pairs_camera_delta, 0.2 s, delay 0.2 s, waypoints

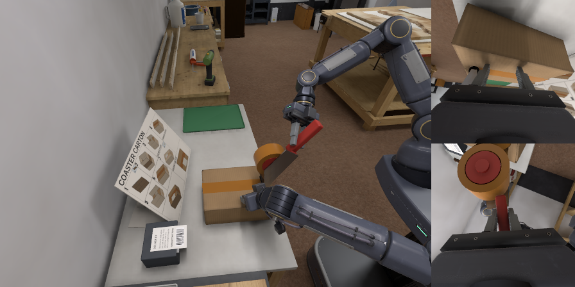R 261 0 679, -24 94 -25, 88 32 36, 23. L 128 187 754, -18 17 97, -95 24 -22, 59. Base. Camera 1591, -3 -74 -68

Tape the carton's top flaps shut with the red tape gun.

R: position x=+4 y=+2 z=+1 rotation rx=+0.2 ry=-0.7 rz=+0.7 grip=-22 | L: position x=-2 y=+4 z=+4 rotation rx=-0.9 ry=-0.2 rz=-0.8 grip=+1
